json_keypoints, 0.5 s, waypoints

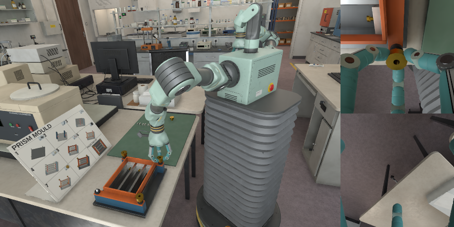R 285 -300 373, 0 0 -100, 72 70 0, 142, tips 0 -82 147, 71 41 147, -71 41 147. L 120 501 93, 0 0 -100, 90 -44 0, 21, tips 0 19 145, 17 -10 145, -16 -7 145. Base. Camera -517 907 692, 72 -54 -44, -62 -78 -6
{"right": {"points": [284.7, -299.7, 492.7, 226.4, -356.3, 372.8, 342.6, -243.2, 372.6], "thumb": [0.0, -81.8, 146.7], "index": [70.7, 40.8, 146.7], "middle": [-70.7, 40.8, 146.7]}, "left": {"points": [120.3, 501.8, 212.7, 138.9, 492.3, 92.8, 102.0, 510.4, 92.7], "thumb": [0.0, 18.5, 144.8], "index": [17.0, -9.9, 145.0], "middle": [-16.0, -7.0, 144.6]}, "base": [0.0, 0.0, 0.000]}

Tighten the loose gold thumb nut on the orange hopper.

{"right": {"points": [284.2, -300.3, 492.6, 226.3, -356.5, 372.4, 342.4, -243.4, 372.8]}, "left": {"points": [119.2, 503.6, 213.8, 117.0, 490.0, 93.8, 121.5, 516.0, 93.7], "thumb": [0.0, -8.5, 127.8], "index": [-15.0, 14.1, 117.0], "middle": [19.7, 5.5, 118.2]}}
